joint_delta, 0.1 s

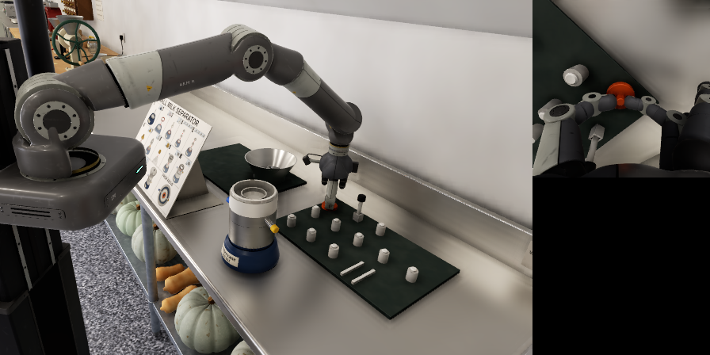R joints -34 70 8 56 -25 64 -58, 629 445 27, 0 1 -100, 14 99 1, 10, tips 0 -19 158, 30 123 159, 0 14 160, -30 120 161. Torso joints 915. Base. Camera 489 -637 620, -6 90 -44, 99 9 6

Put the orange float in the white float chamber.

R500497500503500499500490t500503499i500492506m500495498r500494505 B500500500
